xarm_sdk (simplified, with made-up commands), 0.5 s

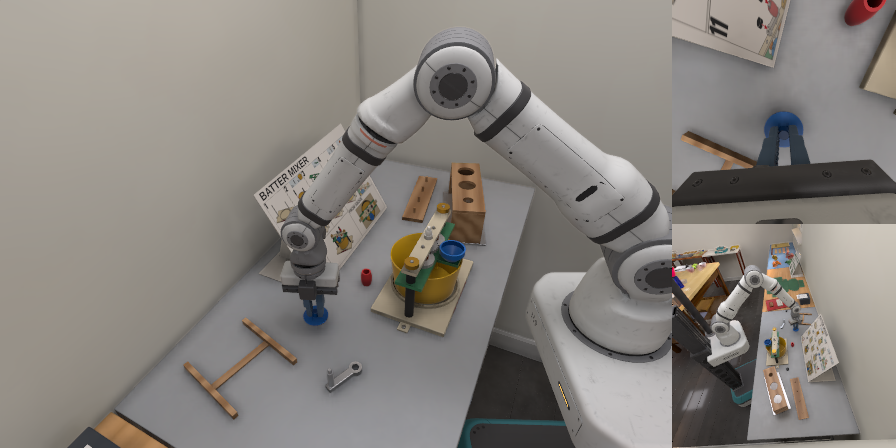R 600 -100 49, 0 0 -100, -100 7 0, 13. Base. Camera 469 514 741, 9 -80 -60, -100 -7 -7
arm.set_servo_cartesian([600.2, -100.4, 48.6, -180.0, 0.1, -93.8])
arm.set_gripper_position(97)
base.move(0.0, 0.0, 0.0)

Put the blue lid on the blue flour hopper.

arm.set_servo_cartesian([511.3, -128.1, 152.6, -180.2, 0.1, -70.0])
arm.set_gripper_position(0)
base.move(0.1, 0.0, 0.0)
